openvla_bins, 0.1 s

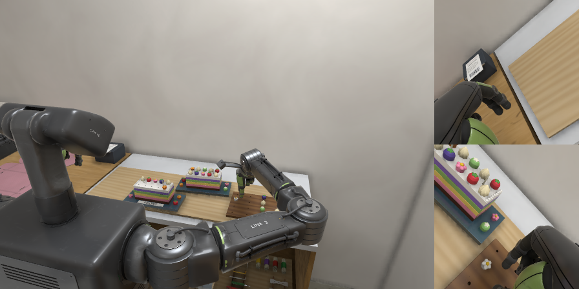R 94 187 1047, -2 91 41, -3 -41 91, 13, tips 15 27 124, 15 66 126, 7 44 74, -10 40 66, -21 39 59. L -583 92 1048, -1 91 41, -26 40 -88, 69, tips 15 -5 124, 23 -89 125, 6 -88 125, -10 -40 66, -22 -39 60. Base. Camera 1536, 1 -91 -42

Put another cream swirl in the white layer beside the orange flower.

145 132 129 128 119 124 35 128 128 128 128 128 128 128 128 128 128 128 128 128 128 128 128 128 128 128 128 128 183 128 128 128 128 128 128 128 128 128 128 128 128 128 128 128 128 128 128
